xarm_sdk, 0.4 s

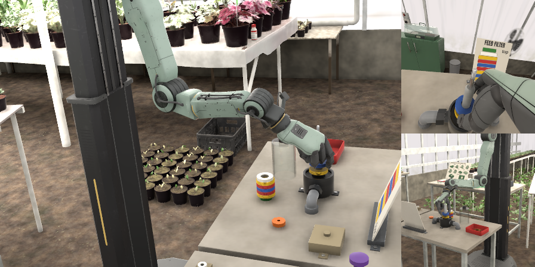R 656 -45 109, 14 40 -91, 94 -33 0, 31, tips 19 21 148, 20 89 150, 8 54 76, -14 52 68. Base. Camera 973 -1481 815, -41 83 -37, 91 40 -9
arm.set_servo_cartesian([656.3, -44.6, 109.2, 179.9, -25.0, 70.9])
arm.set_gripper_position(230)
arm.move_thumb(19.4, 21.3, 148.4)
arm.move_index(19.6, 89.3, 149.9)
arm.move_middle(8.3, 54.0, 75.8)
arm.move_ring(-14.1, 51.7, 67.6)
base.move(0.0, 0.0, 0.0)

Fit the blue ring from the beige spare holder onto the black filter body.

arm.set_servo_cartesian([656.1, -45.1, 94.3, 179.6, -24.9, 70.8])
arm.set_gripper_position(123)
arm.move_thumb(20.4, 33.5, 146.5)
arm.move_index(21.0, 77.3, 148.0)
arm.move_middle(8.3, 54.5, 76.1)
arm.move_ring(-14.2, 51.8, 67.6)
base.move(0.1, 0.0, 0.0)
